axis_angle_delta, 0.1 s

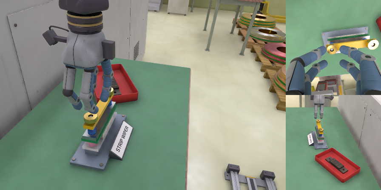R 743 -184 163, 0 0 -100, -12 -99 0, 28, tips 18 -22 147, 18 22 147, -18 22 147, -18 -22 147. Base. Camera 578 184 433, 12 -83 -54, -98 -19 6

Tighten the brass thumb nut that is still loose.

position: 0.3 0.4 -3.1; rotation: 0.00 0.00 1.00 5.0; gripper: 2.8; thumb: 0.0 0.0 0.1; index: 0.0 0.0 0.0; middle: 0.0 0.0 0.0; ring: 0.0 0.0 0.0
base: 0.0 0.0 0.0
